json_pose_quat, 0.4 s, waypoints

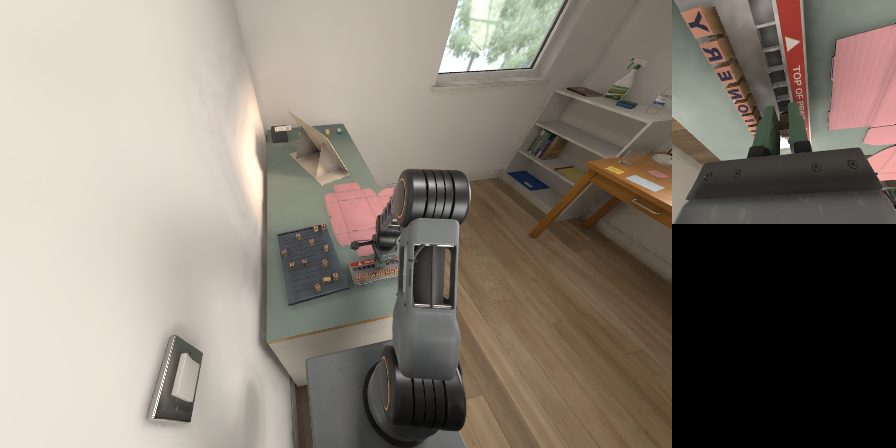R 463 -107 48, 0 0 -100, 100 1 0, 14. Base. Head -11 46. Camera 19 150 746, 68 -14 -72, -20 -98 0
{"arm": {"position": [0.463, -0.107, 0.048], "rotation": [0.001, 0.705, 0.709, 0.001], "gripper": 0.014}, "base": [0.000, 0.000, 0.000], "head": [-0.201, 0.800]}

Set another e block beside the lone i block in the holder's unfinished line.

{"arm": {"position": [0.463, -0.107, 0.037], "gripper": 0.009}, "head": [-0.202, 0.798]}
